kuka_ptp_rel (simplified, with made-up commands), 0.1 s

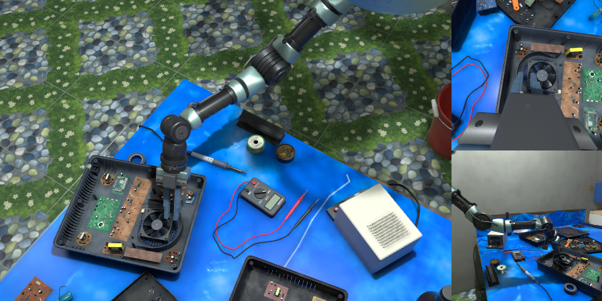R joints -11 42 -19 52 37 -66 -45, 602 310 718, 22 53 -82, 92 -39 0, 14. Torso joints 519. Camera 529 906 1916, -7 -53 -84, -98 20 -4

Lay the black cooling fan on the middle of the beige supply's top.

PTP_REL {A1 -0.52, A2 0.17, A3 0.14, A4 -1.78, A5 0.10, A6 1.93, A7 -0.45}
